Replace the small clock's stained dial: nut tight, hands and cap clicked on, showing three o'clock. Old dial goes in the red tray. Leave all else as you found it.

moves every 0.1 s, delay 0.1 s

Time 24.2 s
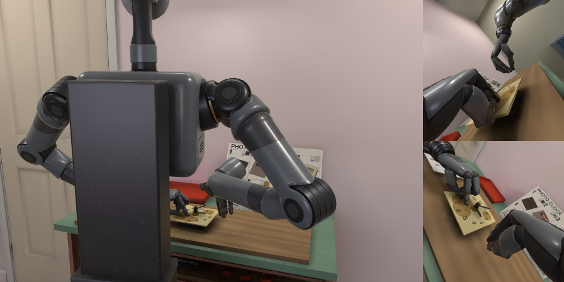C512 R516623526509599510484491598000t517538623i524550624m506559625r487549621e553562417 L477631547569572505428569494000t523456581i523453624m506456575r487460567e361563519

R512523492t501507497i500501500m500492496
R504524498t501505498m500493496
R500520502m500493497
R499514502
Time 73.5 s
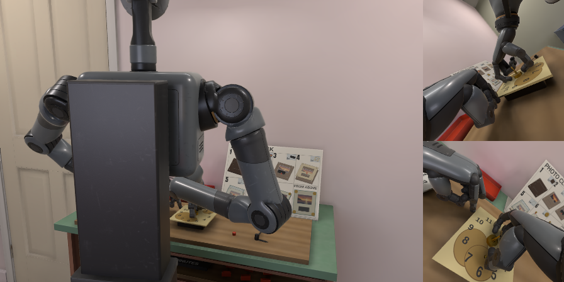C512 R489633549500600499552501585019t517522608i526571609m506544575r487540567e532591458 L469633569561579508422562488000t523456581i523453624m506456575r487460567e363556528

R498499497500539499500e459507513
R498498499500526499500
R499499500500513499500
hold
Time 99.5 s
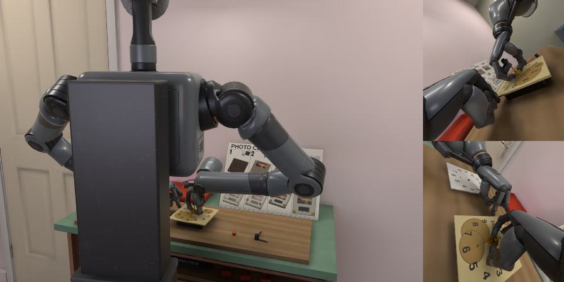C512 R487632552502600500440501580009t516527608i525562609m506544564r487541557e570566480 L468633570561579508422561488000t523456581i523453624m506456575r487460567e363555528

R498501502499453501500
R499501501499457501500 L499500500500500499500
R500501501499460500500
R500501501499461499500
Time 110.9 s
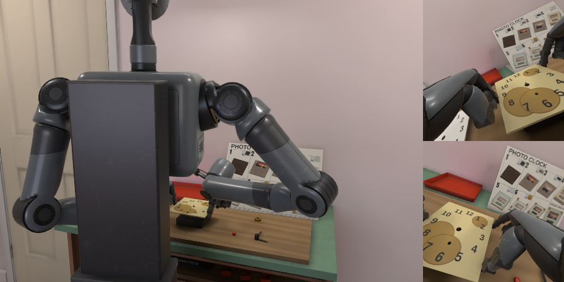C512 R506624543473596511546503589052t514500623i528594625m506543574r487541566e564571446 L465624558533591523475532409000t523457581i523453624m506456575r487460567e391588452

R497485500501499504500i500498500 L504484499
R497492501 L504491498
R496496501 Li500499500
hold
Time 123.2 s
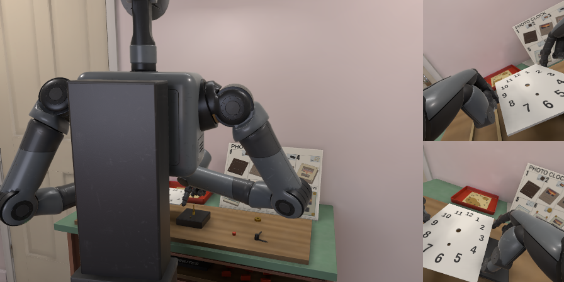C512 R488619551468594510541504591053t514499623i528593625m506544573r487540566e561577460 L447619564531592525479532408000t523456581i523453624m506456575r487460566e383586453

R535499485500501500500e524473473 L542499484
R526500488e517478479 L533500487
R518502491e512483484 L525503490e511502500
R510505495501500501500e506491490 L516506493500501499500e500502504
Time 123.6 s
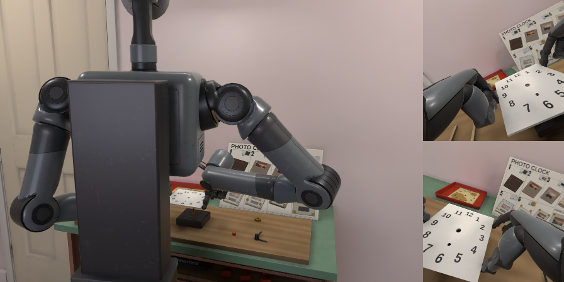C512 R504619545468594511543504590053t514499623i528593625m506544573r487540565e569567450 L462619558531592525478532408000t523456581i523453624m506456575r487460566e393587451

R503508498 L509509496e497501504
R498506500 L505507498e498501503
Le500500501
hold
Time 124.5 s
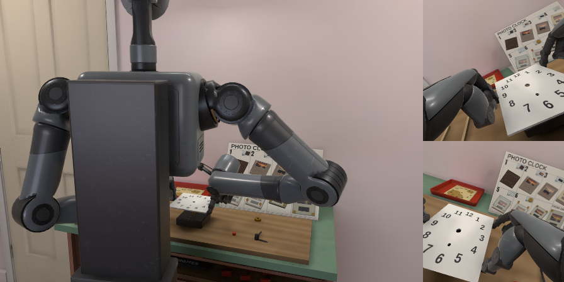C512 R506622544469594510543505590053t513499623i528593625m506544573r487540565e569567450 L465623557532592524477532408000t523456581i523453624m506456575r487460566e390588453

R496507501 L503509499
R497508500 L504509498i500499500
R497508499 L504508498
R496504500 L503506498
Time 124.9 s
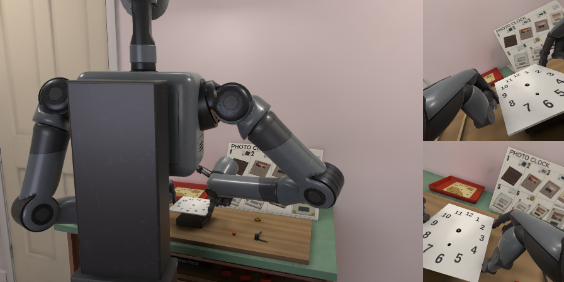C512 R506626544469595510544505590053t513499623i528593625m506544573r487540565e568568449 L465626557533592523476531408000t523456581i523453624m506456575r487460566e391588453

Li500498500
hold
hold
Li500497500
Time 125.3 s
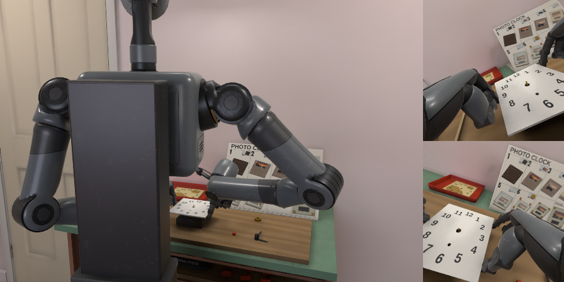C512 R506627544469595510544505590053t513499623i528593625m506544573r487540565e568568449 L465628557533592523476531408000t523457581i523453624m506456575r487460566e391588452

hold
hold
R497501501501500501500 L504501499i500496501
R497503501 L504503499
R497505500 L504505499i500496501
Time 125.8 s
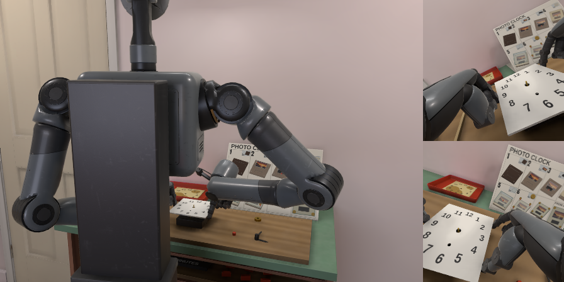C512 R506628544469595510544504590053t513499623i528593625m506544573r487540565e568569449 L465628558533592523476531408000t523457581i523453624m506456575r487460566e391588453

R496506500 L504506499i500496501
R496506500 L503506499i500495501
R496506500 L503506499
R496506500 L503507498
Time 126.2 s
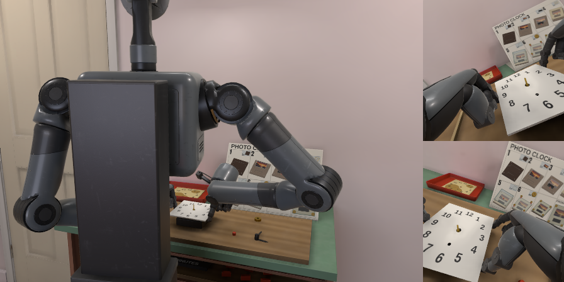C512 R506631544469595510544504590053t514499623i528594625m506544573r487540565e567570448 L465631558533592523476531408000t523456581i524452624m506456575r487460566e392588453

R496506501 L503508498i500495501e498501503
R496505501 L503507499i500495501e495501505
R496504501 L503506499i500494501e496501504
R496503500 Le499500502
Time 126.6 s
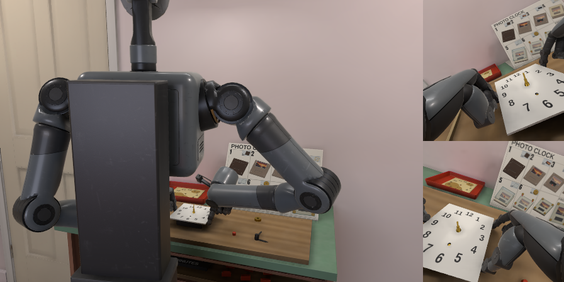C512 R506633544469595510544505590053t514499623i528594625m506544573r487540565e566571448 L465634558533592523476531408000t523456581i524452624m506456575r487460566e391588454

hold
L504500498
hold
R498499500 L503500499
R502499499t503499500i500501500m500500501 L498500501
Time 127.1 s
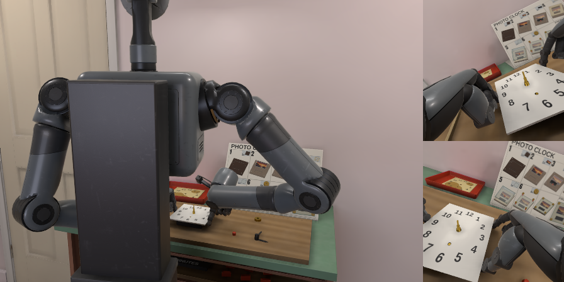C512 R506633544469594511544504590053t514499623i528594625m506544573r487540565e566570448 L465634558533592523476531408000t523456581i524451624m506456575r487460566e390588454

R506500497t502496500i500503500r500500501 L494500502
R506500498t502495500i501505500m500500501 L494500502i500495501
Rt501496500m500500501r500500501 Li500499500
Li500501500
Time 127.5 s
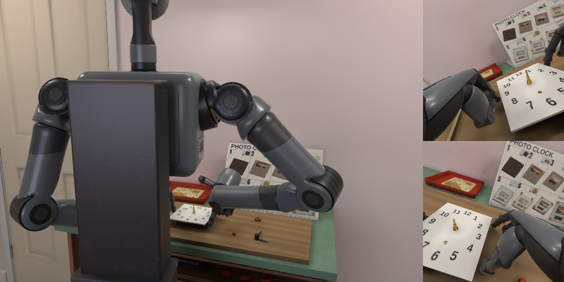C512 R508633544468594510544505590061t517494623i528599625m506544575r487540566e567569447 L463634558533592523476531408000t523456581i524451624m506456575r487460566e389588455

Li500501500
R500498500t500504500i500496500 L500499500i500502499
R500490499t500509500i499491500 L500491500
R502481500t500512495i499488494e509491503 L500483501501501500500
R513475504500497499500t500512489i499488489 L499482508502506501500i500499500
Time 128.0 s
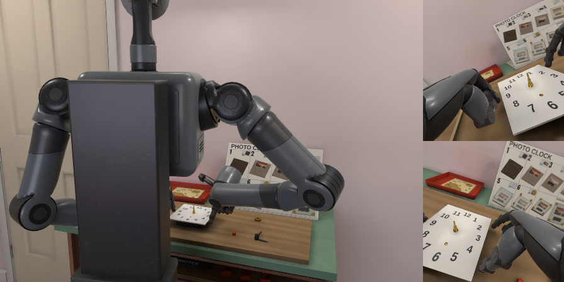C512 R508629543468594510544505590046t517503623i527589624m506544575r487540566e569567447 L463630559533591523476532408000t523456581i523453624m506456575r487460566e387588455

R525475508500490496500t500512485i499488485 L500485515503512502500
R535489513501475490500t500510489i499489490 L501490517504519502500
R544505517502463486500t500502500i500499500 L500495516505524501500
R551512518502460485500t500509499i499492498m500500498r500500498 L500497517506526501500
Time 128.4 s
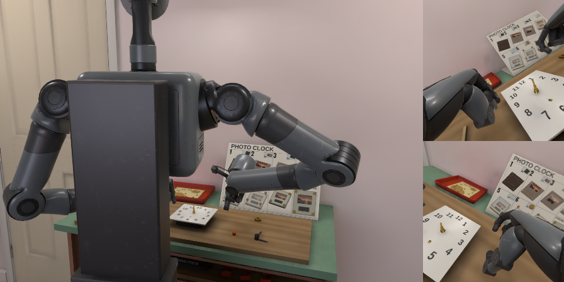C512 R523624549479598503511499599027t517516610i527576611m506544575r487540566e582549455 L463626565537591520452536420000t523456581i523453624m506456575r487460566e369585475

R552513516502462486500t500502498i500499498m500500501r500500501 L499497519507526502500
R546512514502469488500t500500496m500500501r500500501 L499496520507526502500
R537510512501476490500t500499498i500501500m500500501 L499497521506525502500
R526507508501483493500t500505498i499493498m500500499r500500499 L499497521505524502500
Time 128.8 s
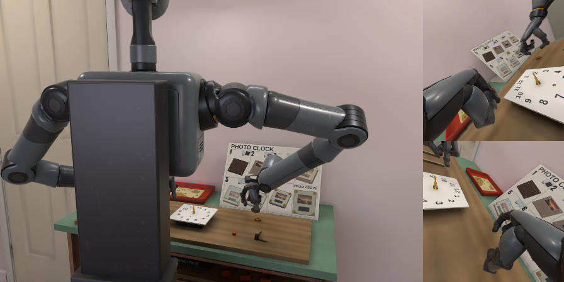C512 R543630555497600499463499593024t517518608i526574609m506544575r487540567e587531467 L463624573540591514425541448000t523456581i523453624m506456575r487460566e355567507

R517504505501489496500t500501500i500499500m500500499r500501500 L498497520505522501500
R508502501500494498500r500500501 L497496517505519501500
R503500500t500499501r500500501 L498497513504516501500
Rm500500501 L499498510502512501500
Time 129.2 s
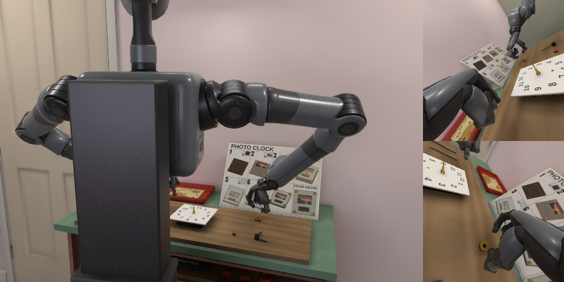C512 R548631557501600500453500588022t517520608i526573609m506544574r487540567e587528472 L462623581542590509413543475000t523456581i523453624m506456575r487460566e358544531

L500499506501508501500
L500499502
hold
hold
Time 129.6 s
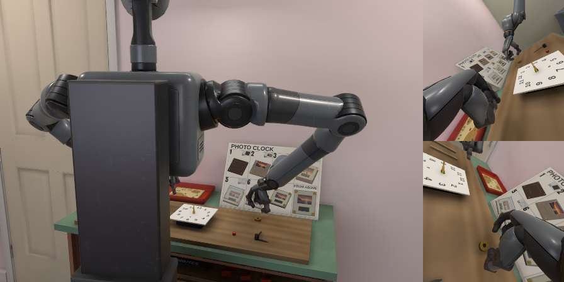C512 R548631557501600500453500589021t517520608i526573609m506544575r487540567e587528472 L462623583542591507411542481000t523456581i523453624m506456575r487460566e361539536

hold
hold
R500509500
R500518500
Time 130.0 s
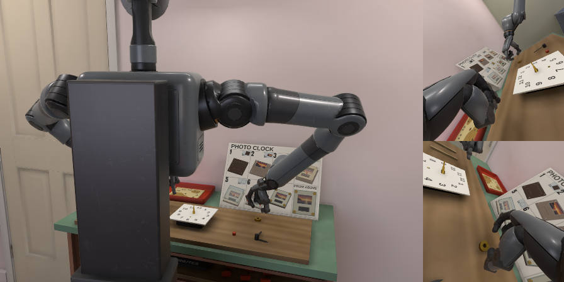C512 R548632557501600500453500589021t517520608i526573609m506544575r487540567e587529472 L462622582542591507411542481000t523456581i523453624m506456575r487460566e361539536

R499520500
R500517501
R500514501 L500500500
R500511500
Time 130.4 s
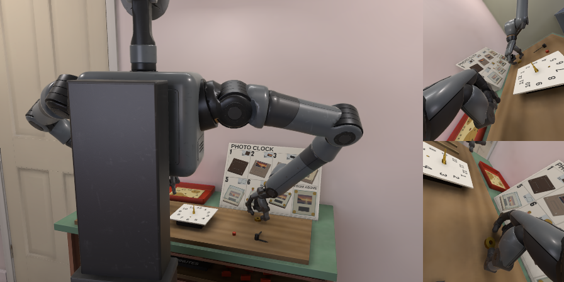C512 R548640557501600500453501589021t517520608i526573609m506544575r487540567e586536473 L462622582542591507411542481000t523456581i523453624m506456575r487460566e361539536

R500506500
R500502500
hold
Rt500499500
hold
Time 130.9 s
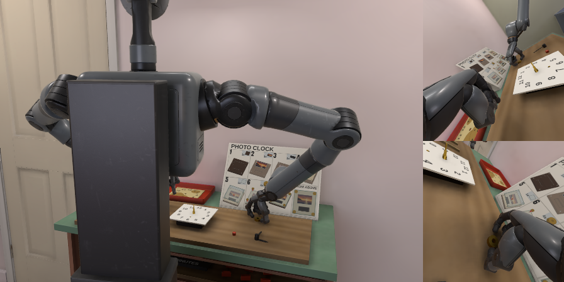C512 R548641557501600500453500588022t517520607i526573608m506544575r487540567e586537473 L462623582542591507411542481000t523456581i523453624m506456575r487460566e361539536

hold
Rt500505500i499496500
hold
Ri499496500
Ri499496500
Rt500502500i499496500
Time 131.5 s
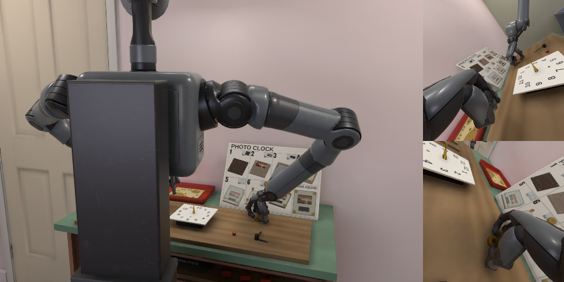C512 R548641557501600500453500589016t517524607i526568608m506544575r487540567e586537473 L462622582542591507411542481000t523456581i523453624m506456575r487460566e361539536

Rt500502500i499496500
Rt500503500i500496500
Rt500503500i500496500
Rt500499500i500500501
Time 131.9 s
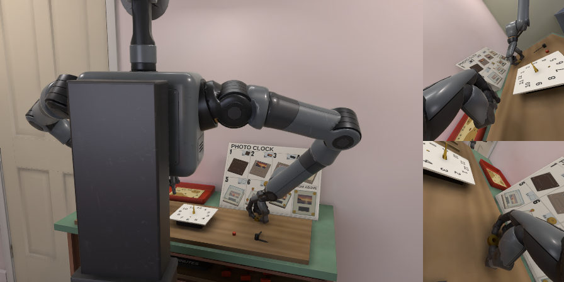C512 R548641557501600500453500589011t517526607i526564609m506544575r487540567e586537473 L462622582542591507411542481000t523456581i523453624m506456575r487460566e361539536

Rt501502499i500498499m500500499r500500499
Rt501505499i500496498m500500497r500500497
Rt501507498i500494497
R499497500m500500497r500500497
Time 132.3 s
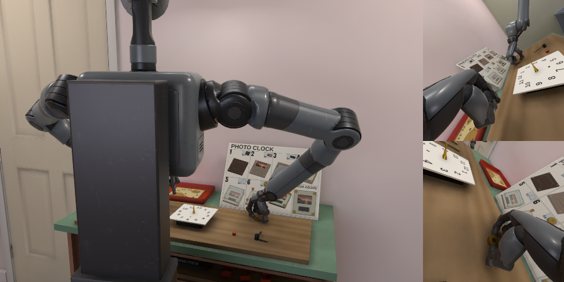C512 R548641557501600500453500589010t517527607i525563608m506544573r487540565e586537473 L462622582542591507411542481000t523456581i523453624m506456575r487460566e361539536

R498490500t501507498i500493497m500500497r500500497
R496486500500496500500m500500497r500500497
R493486500500489500500i499492497m500500497r500500497
R492487500500486500500m500500497r500500497
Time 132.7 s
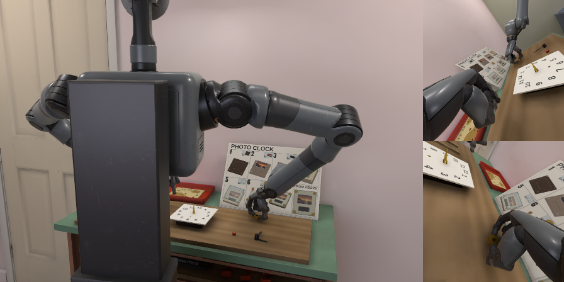C512 R546637557501600500449500586009t517528607i525563608m506544570r487540562e587531475 L462622582542591507411542481000t523456581i523453624m506456575r487460566e361539536

R492488500500487500500
R492490499499489500500m500500497r500501497
R491491498499489500500
R491491499500489500500
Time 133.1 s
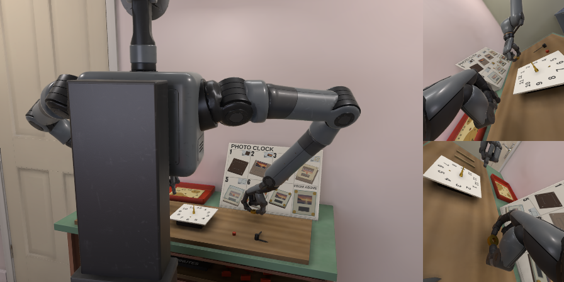C512 R543632557501600500434501575009t517528607i525563609m506544566r487541558e586520485 L462623583542591507411542481000t523456581i523453624m506456575r487460566e361539536

R489491499500489500500m500501498r500501499
R491491499499490500500
R496490501500490499500
R496489501500489499500e486476525
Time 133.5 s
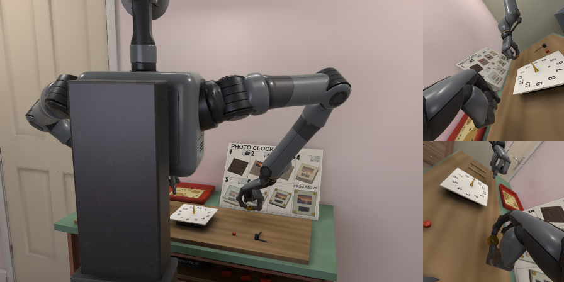C512 R539628556500600500423500564009t517528607i525563609m506545564r487542557e580506498 L462622582542591507411542481000t523456581i523453624m506456575r487460566e361539536

R487490499499485500500e490488517
R481491497499481500500e493497513
R479492496499480500500e494498511
R479491497500480500500e492497513
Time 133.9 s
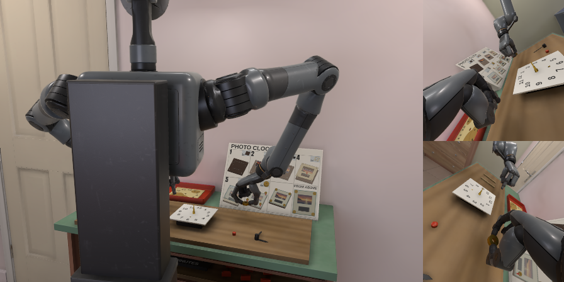C512 R533624556501600501410500543009t517528607i525563609m506545564r487542557e577503504 L462622582542591507411542481000t523456581i523453624m506456575r487460566e361539536

R476492498500471500500e487498521
R472493498500459500500e482504529
R468496498500452500500e480512532
R464498497499449500500e478518532
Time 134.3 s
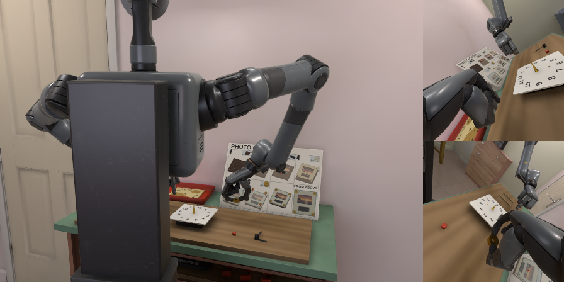C512 R522621555501600502400501494009t517528607i525563609m506545564r487542557e570504515 L462622582542591507411542481000t523456581i523453624m506456575r487460566e361539536

R461498497499449500500e476523531
R458499497499449500500e471525532
R456499497500450500500
R456499496500450501500
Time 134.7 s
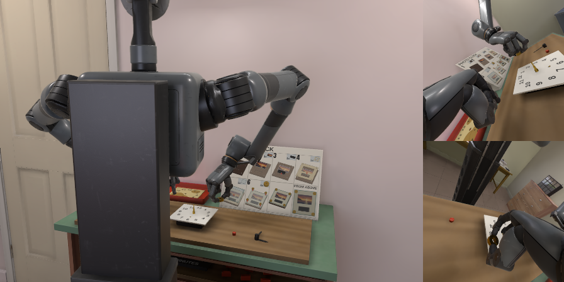C512 R505620553500600501432501426009t517528607i525563609m506545564r487542557e556513529 L462622583542591507411542481000t523456581i523453624m506456575r487460566e361539536

R459499497500454500500
R464499498500460500500
R475499497500468500500
R487499498500477500500
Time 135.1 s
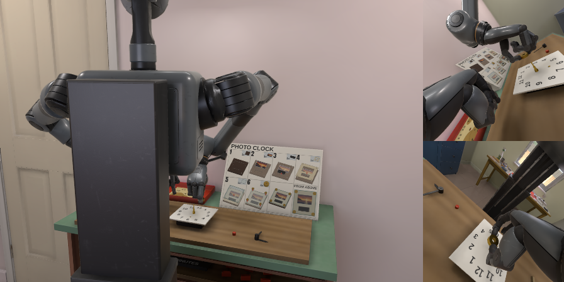C512 R488620552499600501492501400009t517528607i525563609m506545564r487542557e536515539 L462623583542591507411542481000t523456581i523453624m506456575r487460566e361539536

R493500499500486500500
R493502499500494500500
R493505499
R496508500
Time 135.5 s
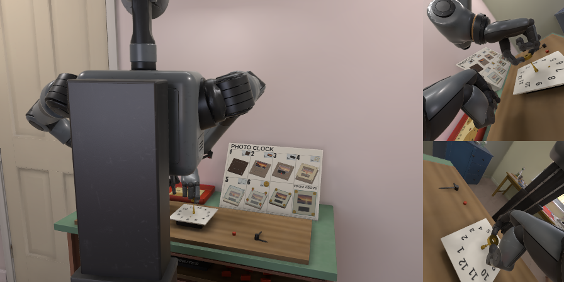C512 R484621551499600501510501401009t517528607i525563609m506545564r486542557e531516540 L462622582542591507411542481000t523456581i523453624m506456575r487460566e361539536

R499506500
R500503499
hold
hold
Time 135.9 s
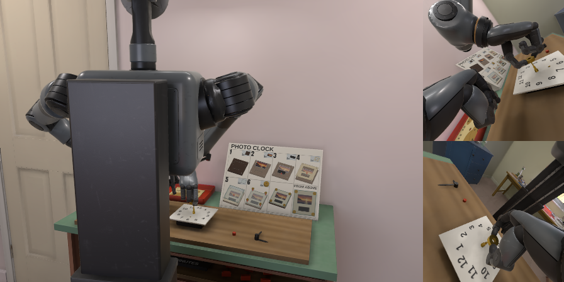C512 R484623551499600501510501401009t517528607i525563609m506545564r487542557e530517540 L462623583542591507411542481000t523456581i523453624m506456575r487460566e361539536

hold
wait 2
R502500501
R503501501
R503501501
